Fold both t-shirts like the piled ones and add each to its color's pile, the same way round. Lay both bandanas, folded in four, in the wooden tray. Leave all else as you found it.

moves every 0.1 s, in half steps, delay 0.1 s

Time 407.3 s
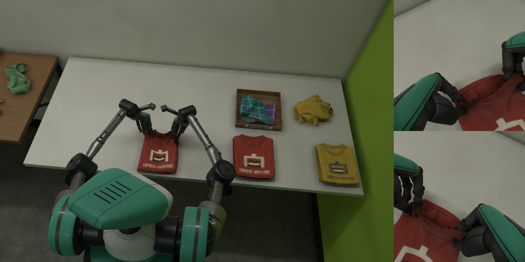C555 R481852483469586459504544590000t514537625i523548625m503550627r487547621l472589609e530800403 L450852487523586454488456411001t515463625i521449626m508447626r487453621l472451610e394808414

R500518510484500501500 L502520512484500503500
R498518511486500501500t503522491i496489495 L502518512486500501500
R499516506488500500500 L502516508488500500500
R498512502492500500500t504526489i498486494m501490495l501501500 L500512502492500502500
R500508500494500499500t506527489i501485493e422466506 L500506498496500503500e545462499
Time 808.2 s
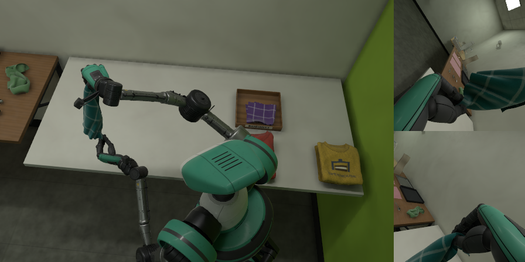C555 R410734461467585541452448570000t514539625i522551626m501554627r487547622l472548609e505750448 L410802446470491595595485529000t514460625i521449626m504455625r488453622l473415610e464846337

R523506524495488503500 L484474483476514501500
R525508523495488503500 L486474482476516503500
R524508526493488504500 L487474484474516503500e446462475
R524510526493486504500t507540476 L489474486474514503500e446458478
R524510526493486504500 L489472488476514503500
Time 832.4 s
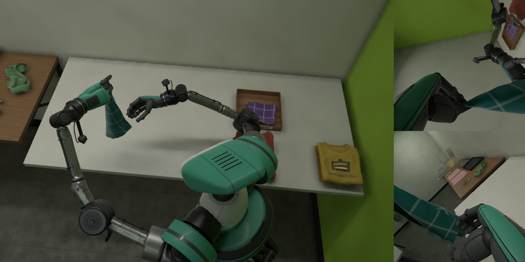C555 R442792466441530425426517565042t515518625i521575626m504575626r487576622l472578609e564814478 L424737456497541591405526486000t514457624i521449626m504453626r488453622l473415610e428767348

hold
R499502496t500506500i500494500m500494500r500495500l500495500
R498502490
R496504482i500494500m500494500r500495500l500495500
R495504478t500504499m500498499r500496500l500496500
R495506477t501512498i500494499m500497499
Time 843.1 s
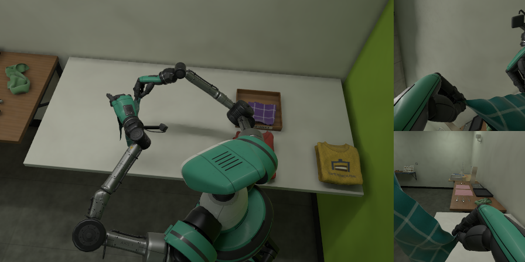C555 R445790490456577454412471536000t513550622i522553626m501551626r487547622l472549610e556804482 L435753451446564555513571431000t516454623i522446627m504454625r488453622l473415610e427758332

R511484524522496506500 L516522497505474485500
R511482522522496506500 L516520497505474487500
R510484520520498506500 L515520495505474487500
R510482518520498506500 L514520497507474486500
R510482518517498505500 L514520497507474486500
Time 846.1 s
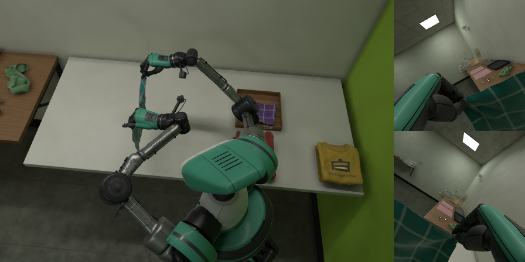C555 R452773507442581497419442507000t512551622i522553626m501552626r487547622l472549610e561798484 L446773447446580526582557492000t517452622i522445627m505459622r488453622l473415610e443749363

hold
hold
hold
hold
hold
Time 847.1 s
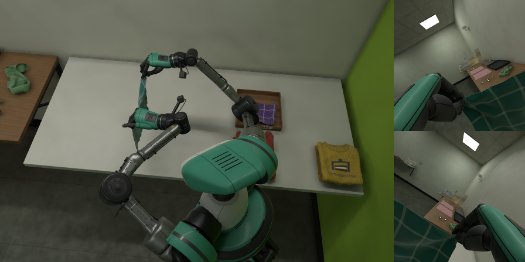C555 R452773507442581497419442507000t512551622i522553626m501552626r487547622l472549610e561798484 L447773447446580526582557492000t516451622i522444627m505461621r488453622l473415610e443749363

hold
hold
hold
hold
hold
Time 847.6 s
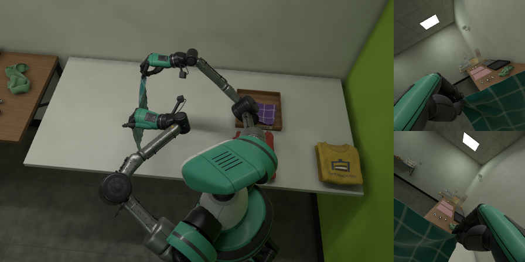C555 R452773507442581497419442507000t512551622i522553626m501552626r487547622l472549610e561798484 L446773447446580526582557492000t516451622i522444627m505461621r488453622l473415610e443749363

hold
hold
hold
hold
hold
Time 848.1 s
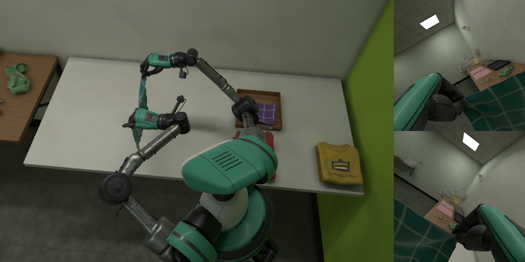C555 R452773507442581497419442507000t512551622i522553626m501552626r487547622l472549610e561798484 L446773447446580526582557492000t516451622i522444627m505461621r488453622l473415610e443749363

hold
hold
hold
R510502498 L510504498
R522508495 L520508496e511490506
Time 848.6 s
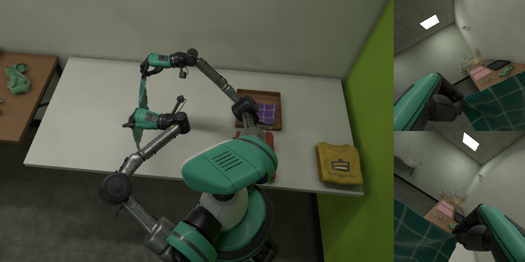C555 R452773507442581497419442507000t512551622i522553626m501552626r487547622l472549610e561798484 L447773447446580526582557492000t516451622i522444627m505461621r488453622l473415610e443749363

R535516493 L534516495e522476508
R541522491 L542520493e526472509
R545524493 L545526491e527476513
R541532491 L541532491e525482513
R537536492 L538536494e526486517
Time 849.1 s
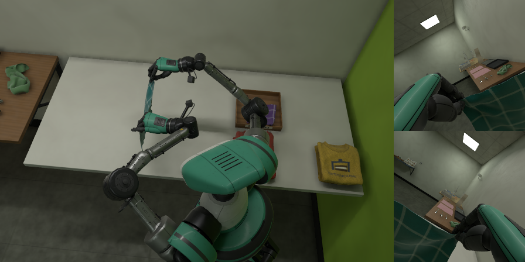C555 R461779505442581497419442507000t512551622i522553626m501552626r487547622l472549610e572800483 L455779445446580526581557492000t516451622i522444627m505461621r488453622l473415610e448745365

R532540495500502498500 L532540495e523496520
R528540498 L528542496500500498500e518500519
R524546497499500496500 L524546497499500496500e512510520
R518548498499500494500 L518548498499500494500e506516517
R510550500499500494500e521494494 L510550498499500494500
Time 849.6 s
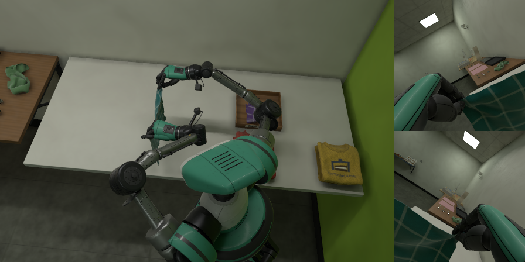C555 R469789504443582497418444508000t512551622i522553626m501552626r487547622l472549610e586800480 L463789444447581526582556492000t516451622i522444627m505461621r488453622l473415610e453744370

R494548501499500494500e504504497 L496548501498500492500
R480544502500500492500 L480542502498500492500e476536503
R467540501500500492500 L466540503t504470481e467544497
R460538502499500494500 L460536502501500494500e467538490
R458536503499500494500 L460534502501500494500
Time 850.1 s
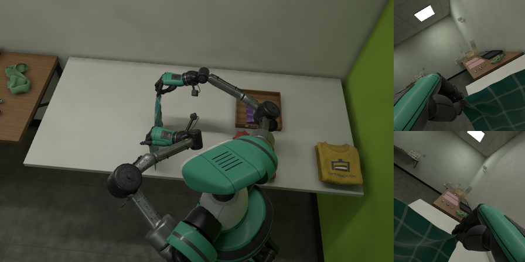C555 R465801504448586496414449508000t512551622i522553626m501552626r487547622l472549610e585802479 L460801445452584525585552491000t516451622i522444627m505461621r488453622l473415610e449751371

R460532502499500494500 L460532504501500494500
R460530502501500494500 L460532502499500494500
R458530503501500496500 L458528503
R453528502501500496500 L456528503499500496500
R453526502499500494500 L454528505501500494500
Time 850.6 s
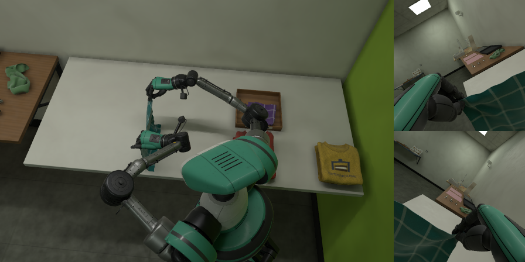C555 R455810506452588495412453508000t512551622i522553626m501552626r487547622l472549610e573807480 L449809446456586525588547491000t516451622i522444627m505461621r488453622l473415610e442756368

R453524502 L454526504e482512483
R454524504501500496500 L454524504499500496500e484506483
R453526502501500496500 L456522503499500496500e487510484
R454524504501500496500 L454522504501500494500e484510481
R453524502501502496500 L454524504
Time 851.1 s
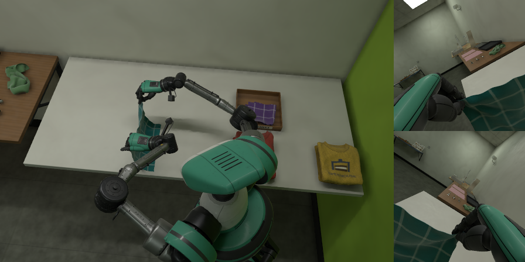C555 R443816506456590495410457508000t512551622i522553626m501552626r487547622l472549610e560810480 L438816447460588524590543491000t516451622i522444627m505461621r488453622l473415610e438759363

R453522502501502496500 L452524504499500496500
R454524504 L454524504499500496500
R454524504499500496500 L454524504
R453524502 L454524504502500498500
R453522502500500498500 L454524505501500496500
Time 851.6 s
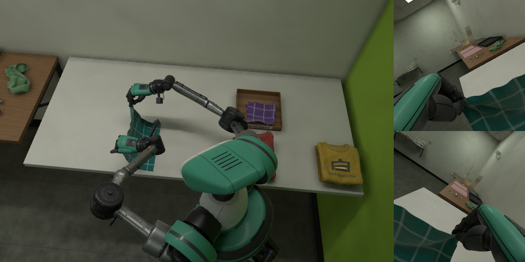C555 R431823508460591494409460508000t512551622i522553626m501552627r487547622l472549610e547811478 L426823448463590524591540491000t516451622i522444627m505461621r488453622l473415610e434763360

R453522502502500498500 L452522504e492510489
R451522502501500496500i496473487 L452518504500500498500e494506491
R450520504 L452518504500500498500e494508493
R450516504500500498500 L452516504499500496500
R451518502499500496500t508531481m504485492 L451518502499500496500
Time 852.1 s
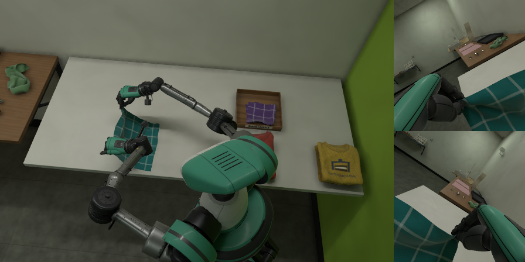C555 R419828509462592494408463508000t513552622i523551626m501553627r487547622l472549610e534809475 L413828449465591524592538491000t516451622i522444627m505461621r488453622l473415610e432766357

R449514502501502496500 L450514504501500496500m500503499
R453512502 L454512504
R461512500502500498500 L460510504500500498500
R471508500 L470506502500500498500m500503498
R480504500 L480504502
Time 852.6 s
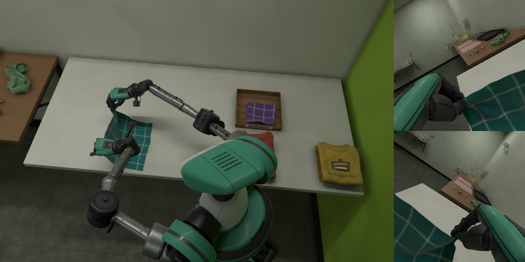C555 R408832510465593494407465508000t515553622i524550626m508556629r487547622l472549610e518802469 L402832450468592523593535491000t517451622i523444627m505461621r488453622l473415610e431770356

R490500500
R496498501
L500498500
hold
hold
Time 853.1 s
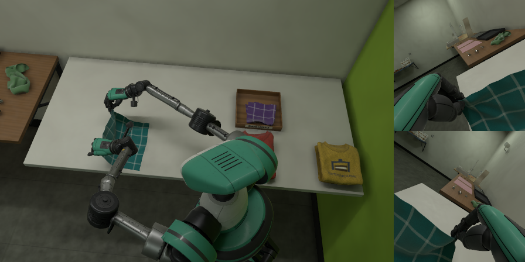C555 R406832510465593494407465508000t515553622i524550626m508556629r487547622l472549610e514798466 L400833450469592524594534491000t516451622i523444627m505461621r488453622l473415610e431771355

hold
hold
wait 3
R508500500500500502500 L510500498500500502500
R518502500501500506500 L520502498501500506500e506490509
R531504502500500510500 L532504497502500510500e507494513
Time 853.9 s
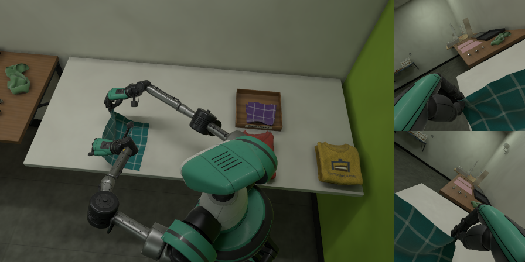C555 R406833510464593495407465509000t515553622i524550626m508556629r487547622l472549610e515799467 L401833450468592524593535491000t516451622i523444627m505461621r488453622l473415610e431771355

R541506502500500512500 L539504500501500514500
R545510501501500514500 L542510497501500514500
R543512499501500514500 L542512497501500514500e505518515
R540514498501500514500 L542514495501500514500e505526515
R540516498501500514500 L540518496501500514500e505528515
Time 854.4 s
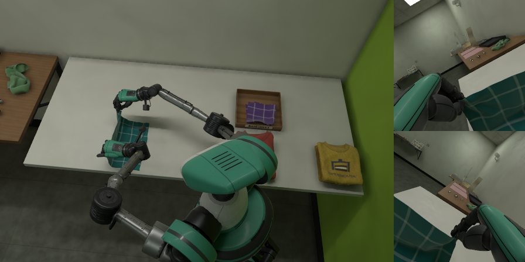C555 R416835510454589496411454508000t515553621i524550626m508556629r487547622l472549610e530812472 L410835450458587525589546491000t516451622i522444627m505461621r488453622l473415610e432771359

R538518498501500514500 L538518496503500514500e510520520
R538526498501500514500 L536526497501500514500
R534526497501500514500 L535524499501500514500
R535530499500500512500 L534530495500498512500
R530528498500500512500 L532528495502498512500
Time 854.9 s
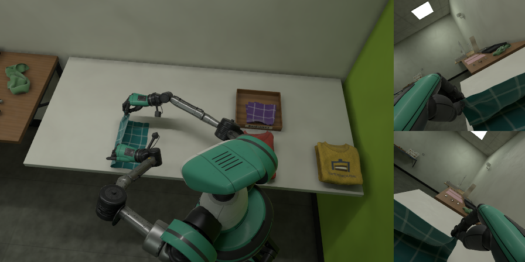C555 R425840509444583497418444507000t514553621i524550626m508556629r487547622l472549610e543822471 L419840449447581526582556492000t516451622i522444627m505461621r488453622l473415610e435777364

R530530498500500512500 L532530497500500512500
R532532497501500514500e534530487 L530530498500500512500e512542516
R532532497501500514500 L530530496500500512500
R530532498500500512500 L528532496502500512500
R526532497500500512500 L528530498502500512500e517540515
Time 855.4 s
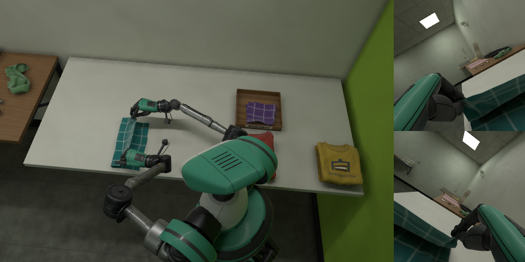C555 R433848508435576498424435507000t514553621i524550626m508556629r487547622l472549610e552829467 L427848448439575526576565492000t516451622i523445627m505461621r488453622l473415610e438786369

R528534496500500512500 L528534496502500512500e519552510
R528536496500500512500 L528534496500500512500e518556507
R526534497500500512500 L526534497501500514500e520556506
R526534497501500514500 L526534497501500514500e524556505
R524530497501500514500 L522532497503500514500e523554501
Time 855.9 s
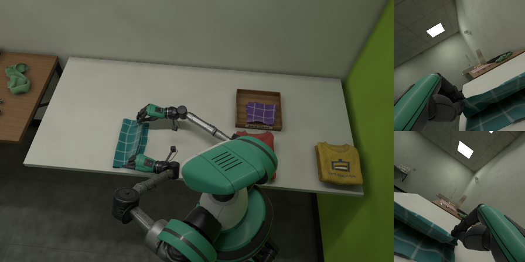C555 R439856508427568498432427507000t514553621i523550626m508556629r487547622l472549610e556837460 L434856448431567527568573493000t516451622i523445627m505461621r488453622l473415610e443798372

R520528498501500514500 L520526498503500514500e522548499
R514524497500500510500 L516522497502500510500e518540498
R510514498502500508500 L510514498500500508500e514526497
R506508499 L506508499e508514498
hold
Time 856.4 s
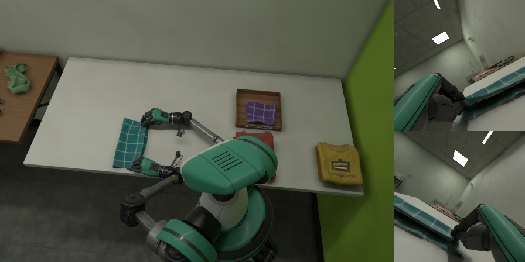C555 R443861507421561499439421506000t514553621i523550626m508556629r487547622l472549610e555842453 L437861447425560528561579494000t516451622i522445627m505461621r488453622l473415610e448809372

hold
hold
hold
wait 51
R500498498e484510483
Re466518464
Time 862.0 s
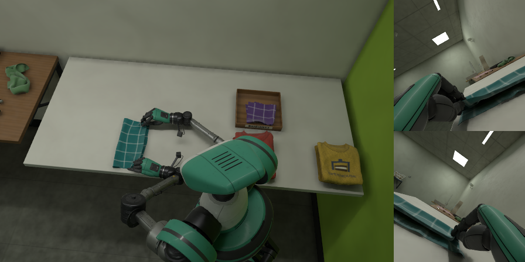C555 R443862507421561499439421505000t514553621i523550626m508556629r487547622l472549610e555842453 L438861447425560528561579494000t516451622i522445627m505461621r488453622l473415610e448809372

R499500496e451520453
Re445514454
R499502496e442508455
R499502496500498500500e438502460
Re435496463
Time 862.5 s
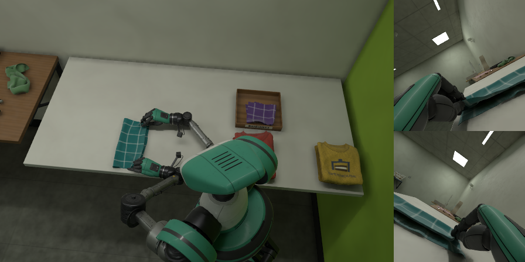C555 R443862507421561499439421506000t514553621i523550626m508556629r487547622l472549610e544846442 L438861447425560528561579494000t516451622i522445627m505461621r488453622l473415610e448809372

R498498498e433490465
R497498496e434482469
R497498496500500500500e435476473
R497498496e434470479
Re436466485
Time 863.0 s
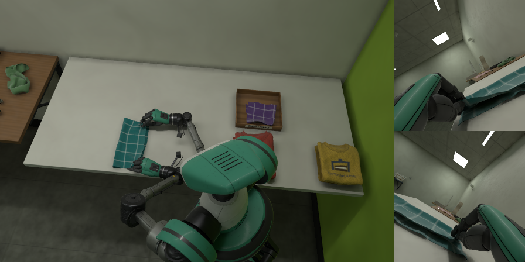C555 R443861507421561499439421506000t514553621i523550626m508556629r487547622l472549610e527842434 L438861447425560528561579494000t516451622i522445627m505461621r488453622l473415610e448809372

R498498498500498500500e439460490
R498496498e444456495
R497496496e447454499
R498496498e451450502
R498498498e455448507 L500500500
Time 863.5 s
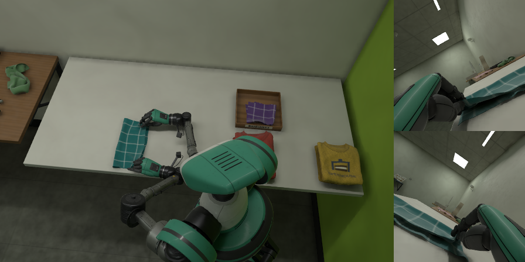C555 R443862507421561499439421506000t514553621i523550626m508556629r487547622l472549610e512832431 L438861447425560528561579494000t516451622i522445627m505461621r488453622l473415610e448809372

Re458446513
R498498498e462446516
R498496500502500500500e468444521
Re476448521
R500496498
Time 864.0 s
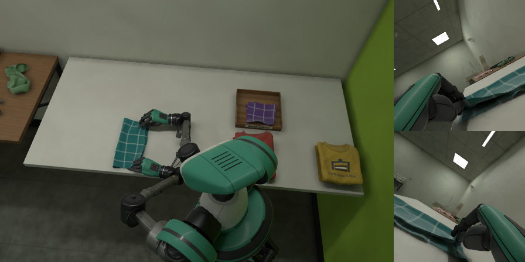C555 R443862507421561499439421506000t514553621i523550626m508556629r487547622l472549610e502819434 L437861447425560528561579494000t516451622i522445627m505461621r488453622l473415610e448809372

hold
hold
hold
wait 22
R506500501e497494505 L508500498
R512500500e495490507 L512500498e504512497
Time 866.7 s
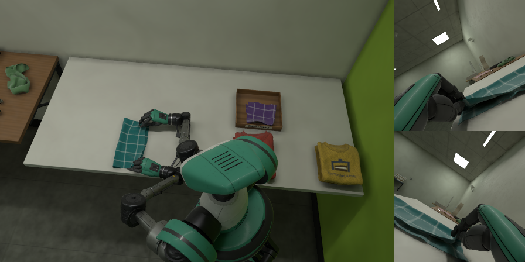C555 R443861507421561499439421506000t514553621i523550626m508556629r487547622l472549610e500815436 L437861447425560528561579494000t516451622i522445627m505461621r488453622l473415610e448809372

L512500500
R504498499 L504498499
hold
hold
hold
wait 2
